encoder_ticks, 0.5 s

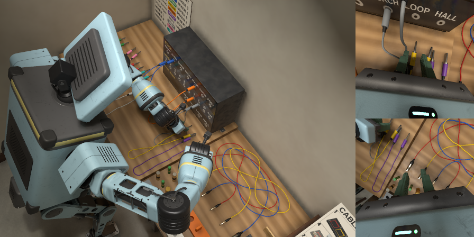R joints -23 119 31 118 101 -43 -1, 474 -306 175, 26 27 -93, 70 -71 -1, 30. L joints 99 -3 -104 76 43 -72 91, 559 -84 41, 56 -1 -83, -3 -100 -1, 30. Torso joints 437. Base. Camera -11 -792 1519, 32 43 -84, 84 -53 5
1789,3402,2399,3388,3201,1563,2031,30,3175,2012,862,2911,2540,1231,3087,30,437,0,0,2048

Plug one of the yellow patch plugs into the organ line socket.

1788,3402,2399,3388,3201,1563,2031,30,3162,2002,856,2896,2524,1231,3100,17,437,0,0,2048
